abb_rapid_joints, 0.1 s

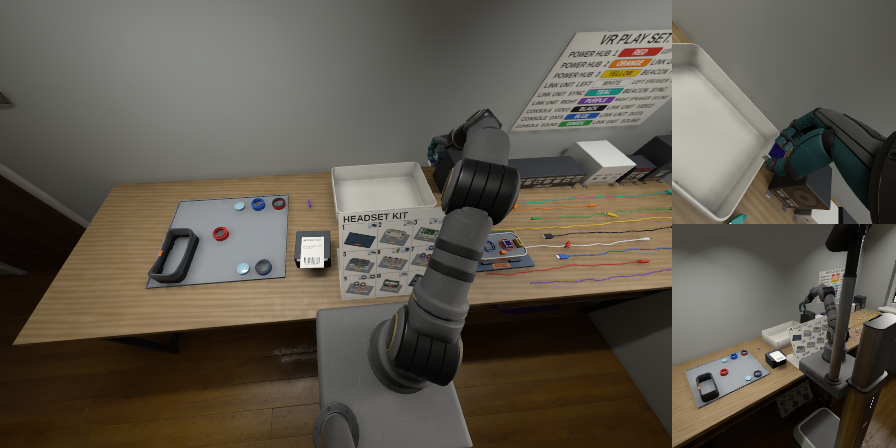R joints 24 39 -9 70 37 44 -53, 597 -226 1028, 1 0 -100, 100 5 1, 19, tips 13 22 104, 18 54 105, 3 54 105. Torso joints 578. Base. Head -5 55. Camera 12 152 1539, 57 -5 -82, -9 -100 0
MoveAbsJ [23.9,39.1,-9.1,69.5,36.8,44.3,-52.9], vmax, fine, tool0;
g_MoveTo 19.2;
Set_thumb [13.0,22.3,104.3];
Set_index [17.7,53.9,105.2];
Set_middle [3.3,54.3,105.3];
Set_torso [577.6];
Set_base [0.0,0.0,0.0];
Set_head [-5.1,55.0];

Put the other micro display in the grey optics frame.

MoveAbsJ [34.8,38.8,-7.9,70.0,40.0,48.6,-62.8], vmax, fine, tool0;
g_MoveTo 4.6;
Set_thumb [14.6,37.3,100.2];
Set_index [17.7,44.2,102.4];
Set_middle [3.4,49.9,103.9];
Set_base [0.0,-0.1,0.0];
